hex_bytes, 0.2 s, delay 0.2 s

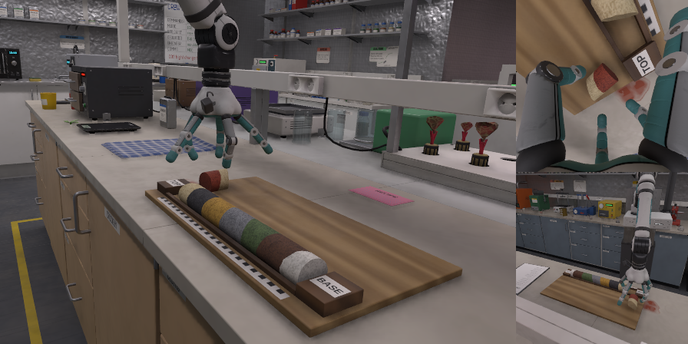R -84 192 863, 0 100 -1, -53 1 85, 86, tips 0 -51 146, 113 -37 129, 30 42 146, -30 42 146, -113 -37 129. Camera 275, 1 25 97, 100 -4 0

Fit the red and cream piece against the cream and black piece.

8077EA8C78008008008318008168008008008007EF7F58008007F3800800800800
